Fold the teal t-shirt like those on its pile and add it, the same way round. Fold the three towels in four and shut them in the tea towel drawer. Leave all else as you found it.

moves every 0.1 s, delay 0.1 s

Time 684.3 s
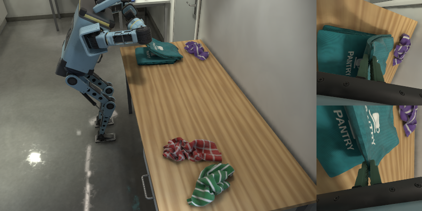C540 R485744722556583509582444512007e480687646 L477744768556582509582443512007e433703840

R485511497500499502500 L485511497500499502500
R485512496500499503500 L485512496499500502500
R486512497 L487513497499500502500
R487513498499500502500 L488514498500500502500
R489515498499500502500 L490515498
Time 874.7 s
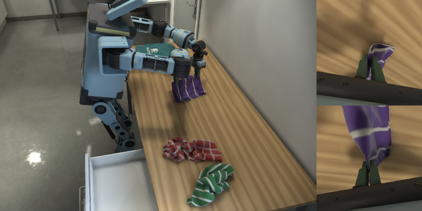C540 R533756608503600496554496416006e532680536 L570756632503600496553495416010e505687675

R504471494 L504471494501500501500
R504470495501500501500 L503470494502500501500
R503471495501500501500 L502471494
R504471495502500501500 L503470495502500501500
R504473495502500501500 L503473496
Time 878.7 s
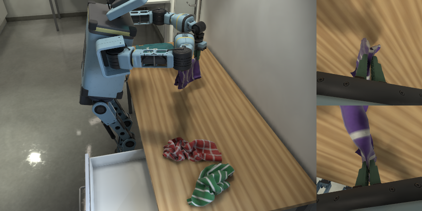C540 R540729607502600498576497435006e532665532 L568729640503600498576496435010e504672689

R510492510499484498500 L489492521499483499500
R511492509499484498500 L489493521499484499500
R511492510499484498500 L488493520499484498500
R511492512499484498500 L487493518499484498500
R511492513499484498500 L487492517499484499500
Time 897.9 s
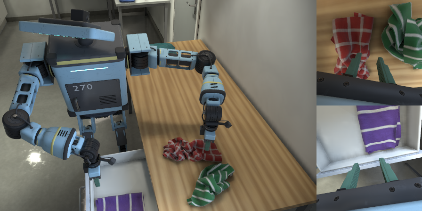C540 R431765427500600500521500402048e359688441 L565754469499600500484500401038e562676542

L547511514499507500497
L548510514499507500500
L544509513500507499500
L526506508e500500493
L509502502
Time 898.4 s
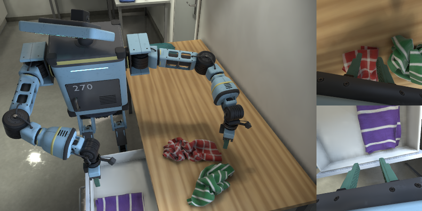C540 R431765427500600500521500402048e359688441 L590760476499600500471500404035e562678542

hold
hold
hold
hold
L500509502496496501500
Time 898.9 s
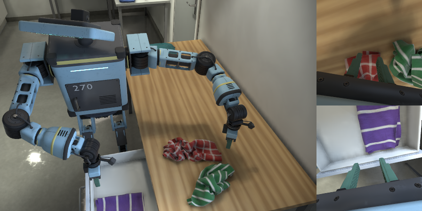C540 R431765427500600500521500402048e359688441 L593760476500600500470500405035e562677541

L500519504493492501500
L501523506492490501500
L500523505492490501500
L500524504493491501500
L499524503495493501500
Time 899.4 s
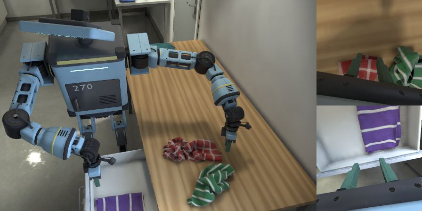C540 R431765427500600500521500402048e359688441 L593770478499599488485488402035e562678545

L499524502497496501500
L499524501
L500515501
L500505501
hold
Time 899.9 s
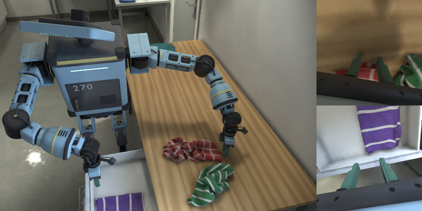C540 R431765427500600500521500402048e359688441 L593781479498599484490484402035e562682543

hold
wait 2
L500501499
hold
L500501500
L500501500
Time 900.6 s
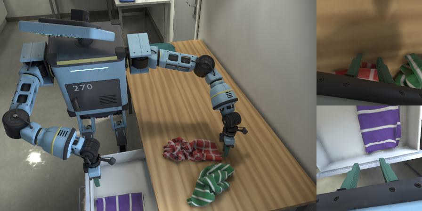C540 R431765427500600500521500402048e359688441 L592781479498599484490484402035e562682543

L500501500
L500501500
L500501500
L496501500
L493501500
L492501501
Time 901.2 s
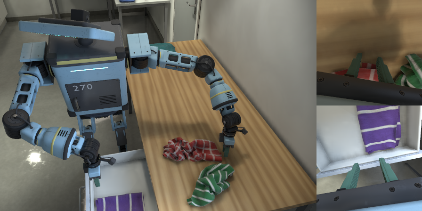C540 R431765427500600500521500402048e359688441 L592782479498599484490484402035e562682543

L491501501
L491502501
L491502501
L491501501
L490501500
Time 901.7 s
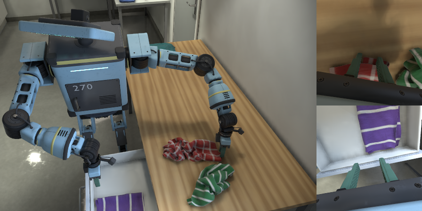C540 R431765427500600500521500402048e359688441 L587782480498599484490484402035e562682544

L491502500
L491501500500500500497
L493501500500500500496
hold
L499501500500500501503
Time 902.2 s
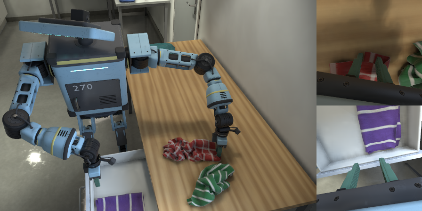C540 R431765427500600500521500402048e359688441 L583782480499599484489484402031e562681546

hold
hold
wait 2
L499502500501500500500
L498502501504500500500
L498502501506499500500
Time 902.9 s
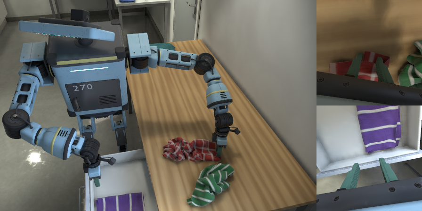C540 R431765427500600500521500402048e359688441 L583782480499599485489485402034e562681546

L498502500506499500500
L498502500504499500500
L499501500502500500500
L499501500
hold
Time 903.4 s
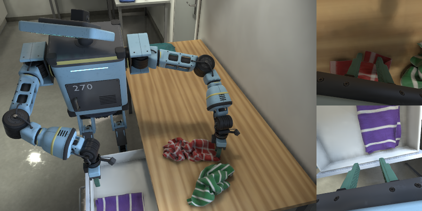C540 R431765427500600500521500402048e359688441 L582783480500600493490493401034e562682543

L500502499500500500490
L499502497500500500490
L499502495499500500490
L500502493499500501496
L500501493499500501490
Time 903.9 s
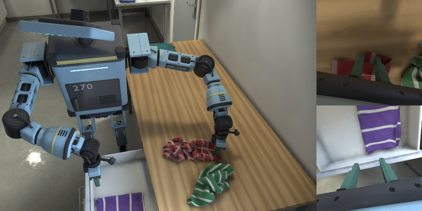C540 R431765427500600500521500402048e359688441 L582783480500600494490494401025e562682542

L500501492
L500501494499500500490
L500501495499500499492
L500501496499500500492
L500502496
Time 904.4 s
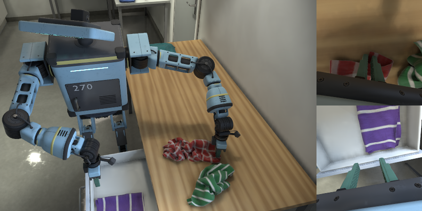C540 R431765427500600500521500402048e359688441 L582783477499600493490493401007e561683540

L500502497500500500495
hold
hold
hold
L501500500500499500510
L502498498501499500534
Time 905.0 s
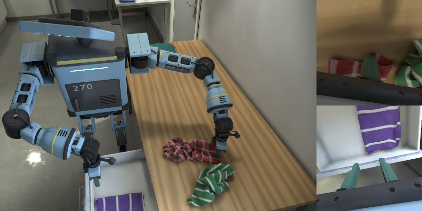C540 R431765427500600500521500402048e359688441 L582783476499600493490493401000e561683539

L502497494503500500500
R500500500 L500498490504500500500
L498499492503500500500
L499500497
hold
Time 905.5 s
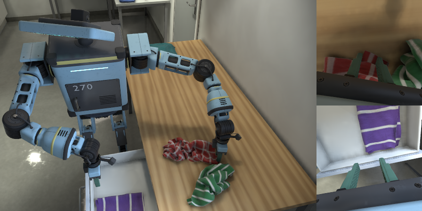C540 R431765427500600500521500402048e359688441 L582782473499600497490497400034e561684535

hold
hold
L499500499
L499501499
L500503500
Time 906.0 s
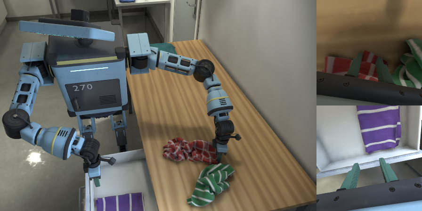C540 R431765427500600500521500402048e359688441 L582782473499600497490497400034e561685535

L500504500
L500503500
L500504500
hold
L500503500
L500503500500500500490
L500503499500500500490
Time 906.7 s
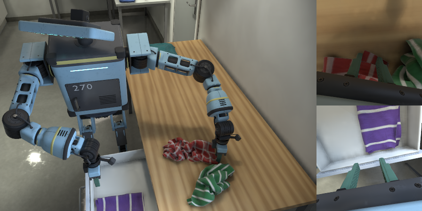C540 R431766427500600500521500402048e359688441 L581783473499600498490498400034e560685535

L500502497500500500496
L500502495
L500503495499500500492
L500502496
L499502496500500500495
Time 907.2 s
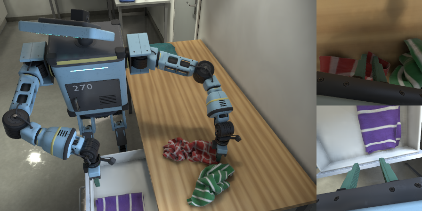C540 R431765427500600500521500402048e359688441 L581783471500600498491498400014e560685533

L499503495
L499503495500500500495
L500502496
L500502497
L500503497
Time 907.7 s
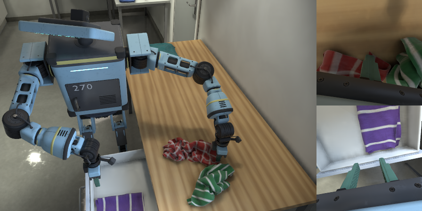C540 R431765427500600500521500402048e359688441 L581783470500600498491498400000e560686532

hold
hold
hold
L500503500502501500500
L500502500505501500500
L500502500506501499500
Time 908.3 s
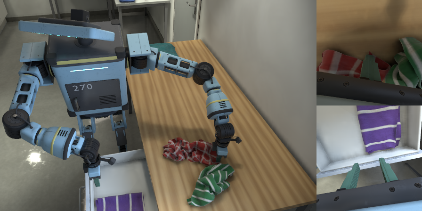C540 R431765427500600500521500402048e359688441 L581783469500600499490499400000e559686531

hold
L502502501
L506502502
L510502502
L512502503
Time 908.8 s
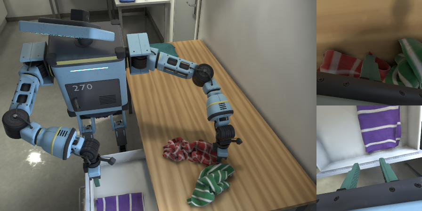C540 R431765427500600500521500402048e359688441 L582783469501600504489504401000e559687528

L512502503
L513502503
L512502503
L512502503
L512502503
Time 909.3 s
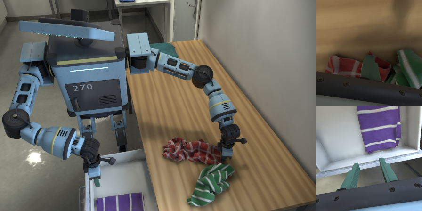C540 R431765427500600500521500402048e359688441 L588783470501600504489504401000e558688527

L513502503
L510502502
hold
hold
hold
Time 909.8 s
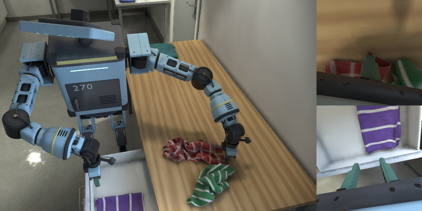C540 R431765427500600500521500402048e359688441 L593783470501600504489504401000e557689525

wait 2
L501499501500500500509
L501497501500500500538
L500498498499499501500
L498499495497499501500
L498500496
hold
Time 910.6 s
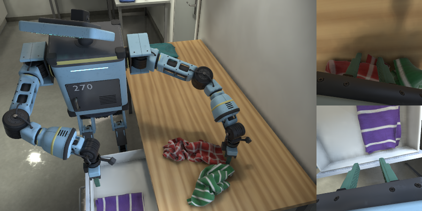C540 R431765427500600500521500402048e359688441 L593782469500600502490502401038e558689526

hold
L500501500
L500503500
L500504500
L500504500
L500503500
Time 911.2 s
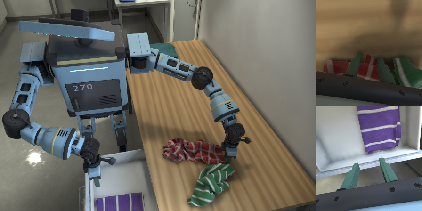C540 R431765427500600500521500402048e359688441 L593783469500600501490501400038e557690525

L500504500
hold
hold
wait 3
L500503500499500499500
hold
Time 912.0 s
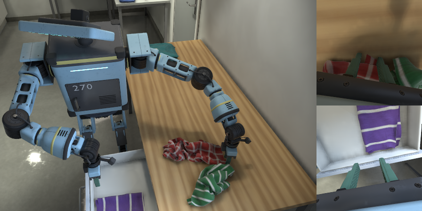C540 R431766427500600500521500402048e359688441 L593783469500600500490500400038e557690525

L500503501
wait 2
L500503500500501500500
L500504500499501501500
hold
L500504501500500500500
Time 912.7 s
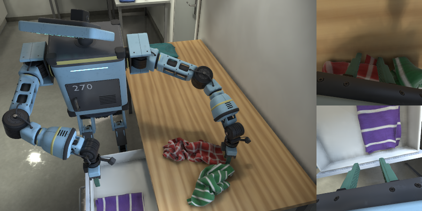C540 R431765427500600500521500402048e359688441 L593783469500600498490498401038e558689527

hold
hold
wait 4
L500504500501500500494
L500504499
L500504498500500500494
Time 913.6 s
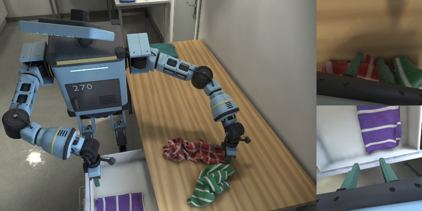C540 R431765427500600500521500402048e359688441 L593783469500600498490498401032e558689527

L499504497
L499504497500500500490
L499504495500500500490
L500504497501500500497
L500504496
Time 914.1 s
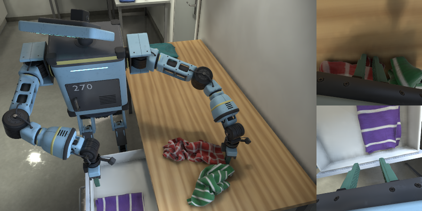C540 R431765427500600500521500402048e359688441 L593783467500600497490497401016e557690526

L500504496500500500496
L499504496
L499504497500500500495
L499504495
L499504494
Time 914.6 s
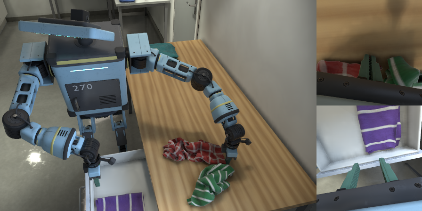C540 R431765427500600500521500402048e359688441 L592783466500600497490497401003e557690524

hold
hold
hold
R501495500 L500484502501500499500
R501490500 L500464504501500498500
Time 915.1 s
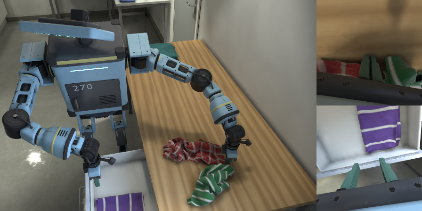C540 R431765427500600500521500402048e359688441 L592783464500600497490497401003e556691523

R500486500 L500452506500500498500
R500487501499501500500 L497452508500501498500
R501486501498504500500 L495453509500501497500
R502485502497507499503 L493455510499501497500
R502484502496508498500 L491456511498501497500
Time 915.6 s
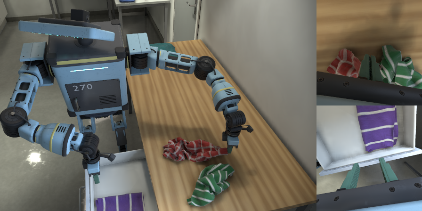C540 R432759427500600499518499402048e358684440 L591760467504600497489498401003e561679536

R503483503496508498503e497488497 L490455511498500497500
R503483503496508498500e498487498 L489455511498500497500
R502483503496509498500 L488456512498501497500
R502482502496509498500 L488454512498501497500
R502484503497509499503 L488456512498501497500
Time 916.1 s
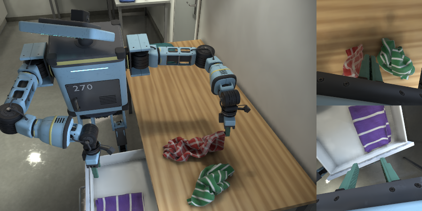C540 R433749429503600491503490400052e356678439 L586736473511599492488494401003e562672552

R503484503496508498500 L489456511498501497500
R503483503496508498500 L488455511498501497500
R503484503497508497500 L487455510498501497500
R504486503497508495500 L487455510499501496500
R504487502498507494500 L487456509499502496500
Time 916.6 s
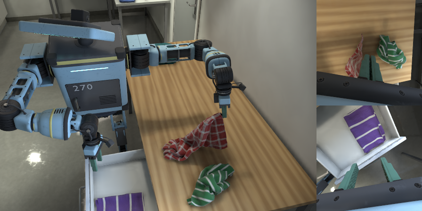C540 R434740430504598483486484402055e356674439 L580711480517598488485490402003e561669562

R505487503498507493503 L487456508498502497500
R506487503498507492500 L487455508498501497500
R505488503498506492500 L486455509499501496500
R505488503498506493500e495494500 L486455508499502496500
R505489503498506493500 L487458507499502497500
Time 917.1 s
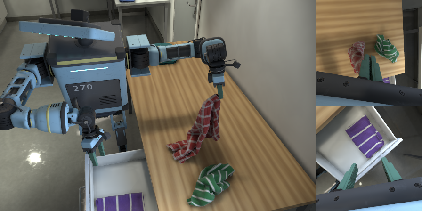C540 R437733432514596477471482406058e353672439 L573686485524596484482488402003e561667563

R504492503499504495500 L492472506499501498500
R502497502500502498500 L496487503
R501499500500501499500 L499494501
R500499500500501499500 L499495500500500500500e500498498
R500498500500501499500 L498495500e499498499
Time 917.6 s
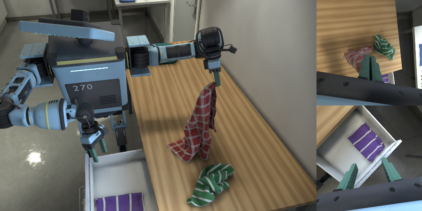C540 R439730433520595474464483408058e352671439 L569673487527595482480487403003e561666560

Re500498500 L498495501500500499500e498491505
R500500501500501499500 L498495501e497491505
R501499501 L498492501e498490505
R501497500499501499500 L497487501499501498500e498487504
R501498500 L496487501e498487503
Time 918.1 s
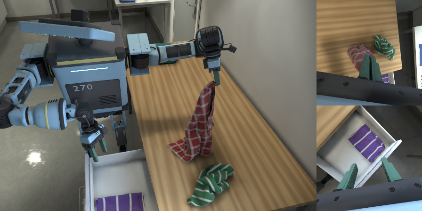C540 R439729433521594474462483409058e351671439 L569672488527595482480487403003e561664560

R500499501500501499500 L496490500e499492501
R500499501500501499500 L498493500e500497499
R501497500 L499493501499500500500e499495502
R501498500499501499500 L499494502
R501499500 L498495501
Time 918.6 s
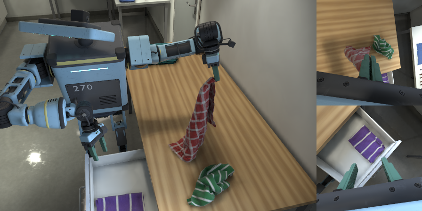C540 R439728433522594472460483410058e351670439 L567667488528594480479486403003e561660561

R500499500500501499500 L498494501500501499500
R502495501500502497500 L495482503499501498500e492474512
R504491502499505494500 L489467506498501497500e481450523
R504487504498507492500 L485455509498501496500e472438526
R504487504498507492503 L484454510498501496500e467441523
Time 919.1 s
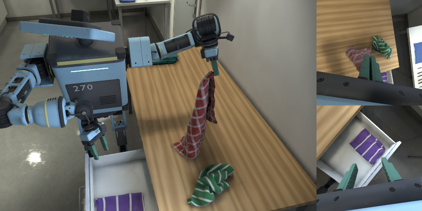C540 R441726433525592470456484412058e350670439 L565659490530593479478485404003e556647567

R505487503498506493500 L486454508497501497500e463446521
R505488502498506493500 L487455508498502497500e467459514
R504492502498505495500 L491468506e480477506
R501496501 L496486502499501499500
R501499500500500499500
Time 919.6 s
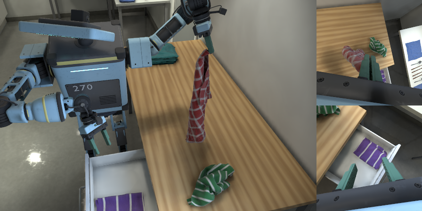C540 R442720435533587463444486418061e349670439 L558636494535590475474484405003e541623576

hold
R500500500
hold
hold
hold
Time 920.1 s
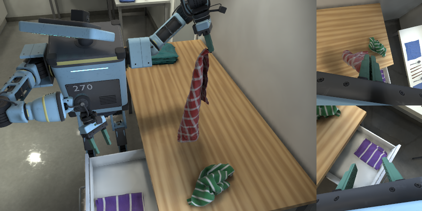C540 R443719435533587463444487419061e349670439 L558635494535590474474483405003e540623576

hold
hold
hold
hold
hold
